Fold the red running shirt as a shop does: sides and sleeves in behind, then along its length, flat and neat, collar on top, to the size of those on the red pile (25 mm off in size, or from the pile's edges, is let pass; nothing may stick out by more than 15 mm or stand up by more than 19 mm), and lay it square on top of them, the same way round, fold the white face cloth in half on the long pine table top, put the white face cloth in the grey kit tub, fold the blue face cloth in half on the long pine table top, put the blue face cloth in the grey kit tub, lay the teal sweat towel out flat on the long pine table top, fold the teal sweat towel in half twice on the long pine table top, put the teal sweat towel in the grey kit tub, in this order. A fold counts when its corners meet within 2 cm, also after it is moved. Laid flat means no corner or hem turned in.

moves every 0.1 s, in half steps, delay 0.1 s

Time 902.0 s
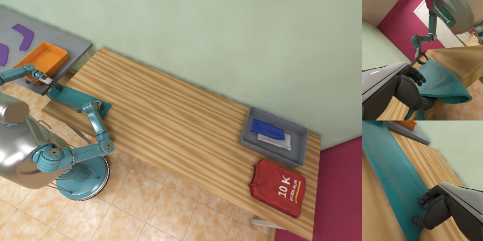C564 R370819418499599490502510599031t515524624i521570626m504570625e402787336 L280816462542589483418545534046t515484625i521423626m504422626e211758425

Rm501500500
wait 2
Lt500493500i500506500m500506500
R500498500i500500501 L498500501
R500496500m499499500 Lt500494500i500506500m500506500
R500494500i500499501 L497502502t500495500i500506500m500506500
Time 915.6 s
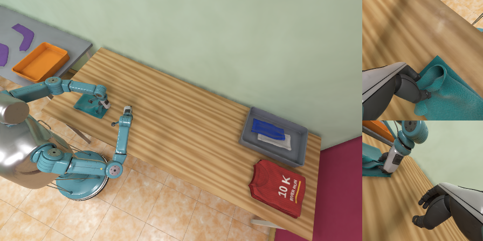C564 R432794400499598518494482598031t515524624i521570626m504570625e426770300 L371815429435571527434430527001t515466625i522450625m506450625e317755428

L490502506
L493506504
hold
L498502501
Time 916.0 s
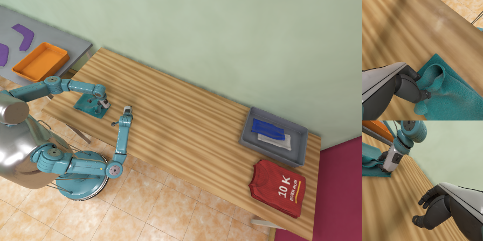C564 R432794400499598518494482598031t515524624i521570626m504570625e426770300 L369815430435571527434430527001t515466625i522450625m506450625e315756430

hold
hold
hold
L500500500499500498500t503471488i498516493m499507496
L500500500498500497500t501487495i499500499m499495499
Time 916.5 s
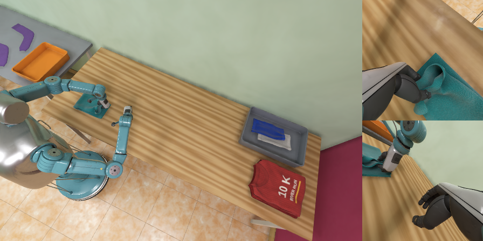C564 R432794400499598518494482598031t515524624i521570626m504570625e426770300 L369815430435571527434430527001t515466625i521450625m506450625e315756430

L498498501497500495500t500507499i500484500m499483500
L497496502496500493500t500514500i501479500m499479501
L497496502498500492500t500517500i501480499m499482500
L496496500499500494500t500510500i500489499m500492500
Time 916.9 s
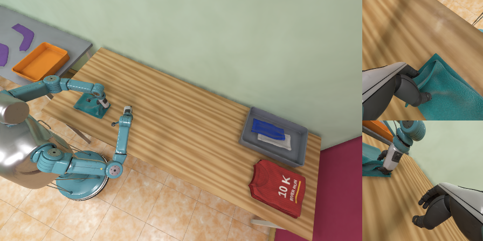C564 R432794400499598518494482598031t515524624i521570626m504570625e426770300 L369815430438575525431433529026t515474625i521433626m504432625e313757432

L494496501497500495500t500503500i500497500
L496496500496500493500
L497496502496500493500
L497496502499500494500i500501500
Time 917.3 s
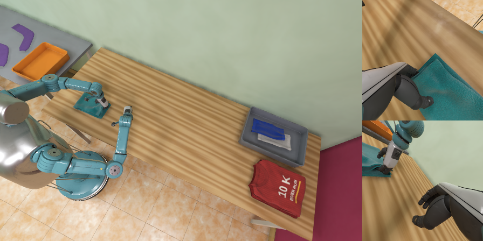C564 R432794400499598518494482598031t515524624i521570626m504570625e426770300 L368814430442578524428437530038t515480625i521427625m504427625e309757434

L495496503499500494500
L494496501496500493500
L496496500496500493500
L497496502497500495500
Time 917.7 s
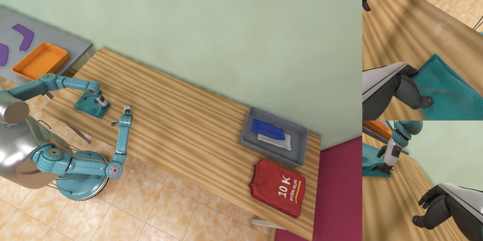C564 R432794400499598518494482598031t515524624i521570626m504570625e426770300 L367813430446581522425442531037t515480625i521427625m504427625e306758437

hold
L500500500499500498500
L503500498
L505500497
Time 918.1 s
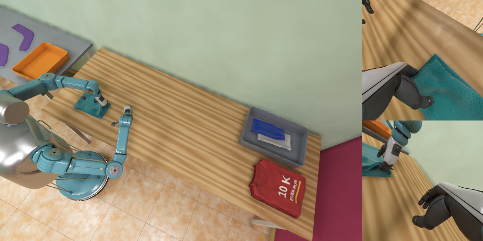C564 R432794400499598518494482598031t515524624i521570626m504570625e426770300 L367813431448583521424444532037t515480625i521427625m504427625e304758438

L508500498
L508500498501500497500
L510500497
L511500495499500498500
